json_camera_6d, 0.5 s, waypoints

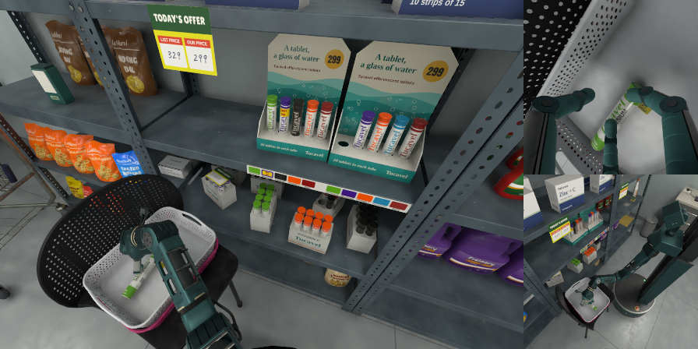R -383 258 730, -32 61 73, 88 47 -1, 50, tips 0 -33 153, 29 17 153, -29 17 152. Base. Head 9 43. Camera 851, 0 -74 -68
{"arm": {"position": [-0.383, 0.258, 0.730], "rotation": [0.344, -0.639, 0.688, 0.884, 0.466, -0.009], "gripper": 0.050, "thumb": [0.000, -0.033, 0.153], "index": [0.029, 0.017, 0.153], "middle": [-0.029, 0.017, 0.152]}, "base": [0.000, 0.000, 0.000], "head": [0.161, 0.742]}

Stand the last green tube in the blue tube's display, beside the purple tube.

{"arm": {"position": [-0.372, 0.267, 0.733], "rotation": [0.347, -0.640, 0.686, 0.880, 0.475, -0.002], "gripper": 0.050, "thumb": [0.000, -0.033, 0.153], "index": [0.029, 0.017, 0.153], "middle": [-0.029, 0.017, 0.152]}, "base": [0.000, 0.000, 0.000], "head": [0.160, 0.743]}
